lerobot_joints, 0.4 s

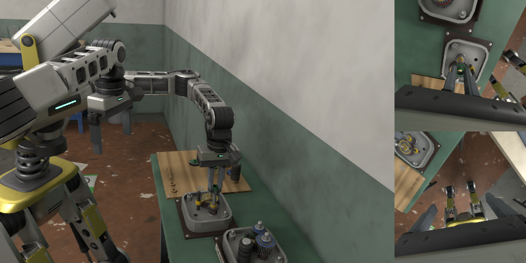R joints 114 24 -80 117 -61 96 -83, 289 -38 288, 0 0 -100, 0 -100 0, 110. L joints 92 29 -94 82 -88 87 -3, 510 133 120, 0 0 -100, -82 -57 0, 17. Torso joints 390. Base. Camera 719 -609 621, -32 86 -40, 93 37 5
{"right_j1.pos": 114.4, "right_j2.pos": 23.5, "right_j3.pos": -80.4, "right_j4.pos": 116.5, "right_j5.pos": -61.2, "right_j6.pos": 96.4, "right_j7.pos": -83.4, "right_grip.pos": 100, "left_j1.pos": 91.9, "left_j2.pos": 29.2, "left_j3.pos": -94.3, "left_j4.pos": 81.9, "left_j5.pos": -87.9, "left_j6.pos": 86.9, "left_j7.pos": -2.7, "left_grip.pos": 16, "t1.pos": 390.3, "forward.pos": 0.0, "left.pos": 0.0, "turn_left.pos": 0.0}

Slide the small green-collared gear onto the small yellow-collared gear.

{"right_j1.pos": 114.1, "right_j2.pos": 23.6, "right_j3.pos": -80.6, "right_j4.pos": 116.8, "right_j5.pos": -61.6, "right_j6.pos": 96.1, "right_j7.pos": -83.3, "right_grip.pos": 100, "left_j1.pos": 91.2, "left_j2.pos": 28.7, "left_j3.pos": -95.6, "left_j4.pos": 81.3, "left_j5.pos": -88.2, "left_j6.pos": 85.1, "left_j7.pos": -2.9, "left_grip.pos": 0, "t1.pos": 393.2, "forward.pos": 0.0, "left.pos": 0.0, "turn_left.pos": 0.0}
